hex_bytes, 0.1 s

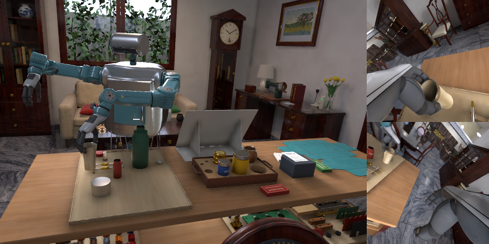R -718 298 1242, 0 100 0, -1 0 -100, 67, tips 16 6 124, 24 87 125, 7 88 126. L -363 416 983, 0 100 0, 41 0 91, 49, tips 15 -14 124, 24 -78 125, 6 -78 125. Base. Camera 1391, 2 28 96, 100 -6 0

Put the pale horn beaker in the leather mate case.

8008008008008008004CF8008008008008008008008008007FD801703800800800A38800800800800800800800800800800800800
